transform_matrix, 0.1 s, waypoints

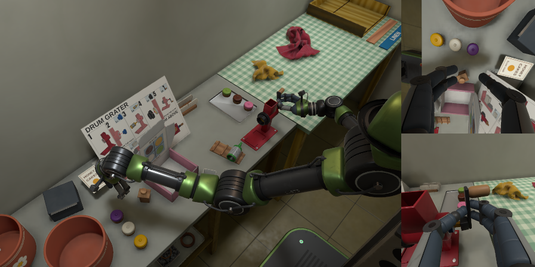R 561 -296 155, 95 -7 -29, -6 -100 4, 0, tips 0 -8 144, 12 9 146, -12 9 146. L 690 530 210, 0 0 -100, 99 15 0, 38, tips 0 28 146, 12 -27 146, -12 -27 147. Base. Camera 72 757 1232, 44 -46 -77, -72 -69 1
right matrix: 0.295 -0.063 0.953 0.561 0.016 -0.997 -0.070 -0.296 0.955 0.036 -0.294 0.155; gripper: 0.000; thumb: 0.000 -0.008 0.144; index: 0.012 0.009 0.146; middle: -0.012 0.009 0.146
left matrix: -0.155 0.988 -0.004 0.690 0.988 0.155 0.002 0.530 0.002 -0.003 -1.000 0.210; gripper: 0.038; thumb: 0.000 0.028 0.146; index: 0.012 -0.027 0.146; middle: -0.012 -0.027 0.147
base: 0.000 0.000 0.000

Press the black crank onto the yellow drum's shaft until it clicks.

right matrix: 0.388 -0.056 0.920 0.565 0.015 -0.998 -0.067 -0.294 0.922 0.040 -0.386 0.154; thumb: 0.000 0.017 0.130; index: 0.012 -0.015 0.133; middle: -0.012 -0.016 0.132
left matrix: -0.155 0.988 -0.004 0.690 0.988 0.155 0.002 0.530 0.003 -0.003 -1.000 0.210; gripper: 0.037; thumb: 0.000 0.028 0.145; middle: -0.012 -0.027 0.146
